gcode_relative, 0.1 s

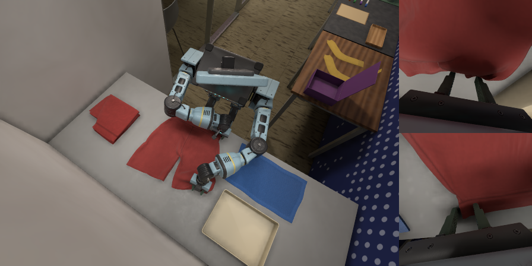R 343 105 795, -1 0 -100, 2 -100 0, 36. L 729 134 808, 35 0 -94, 0 100 0, 45. Base. Camera 871 171 1907, -40 -16 -90, -45 89 4

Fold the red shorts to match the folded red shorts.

T1 G91 G1 X-0.2 Y-1.5 Z0.4 A0.2 B0.0 C0.0 S29.1
